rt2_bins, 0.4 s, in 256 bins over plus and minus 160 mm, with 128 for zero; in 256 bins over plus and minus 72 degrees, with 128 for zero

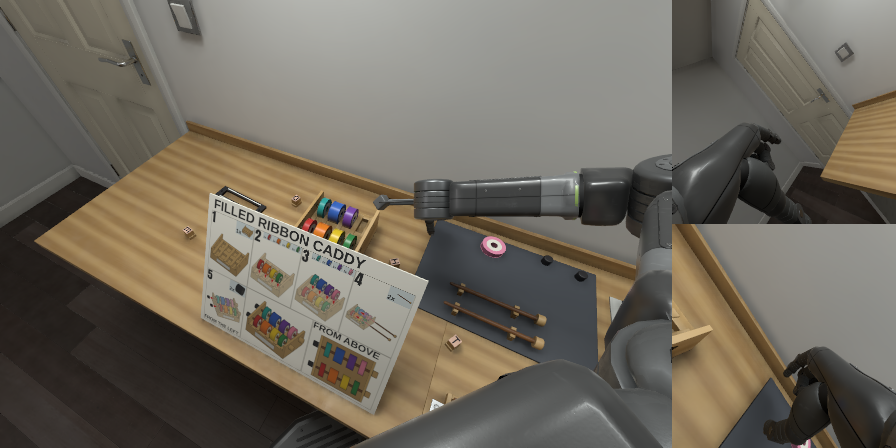R 450 -420 99, -5 -29 -96, 85 -52 11, 43, tips 15 7 124, 15 87 126, 7 43 74, -10 40 66, -21 39 60. L 438 499 335, 57 0 -82, -82 0 -57, 72, tips 15 12 123, 15 -105 124, 6 -44 74, -10 -40 66, -22 -39 60. Base. Head -20 50. Camera 63 -26 669, 60 -22 -77, -34 -94 0

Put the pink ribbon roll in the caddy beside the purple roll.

0 86 55 119 99 148 134 140 128 128 128 128 128 128 128 128 128 128 128 128 128 128 128 128 128 128 128 128 128 65 128 128 128 128 128 128 128 128 128 128 128 128 128 128 128 128 128 128 128 128
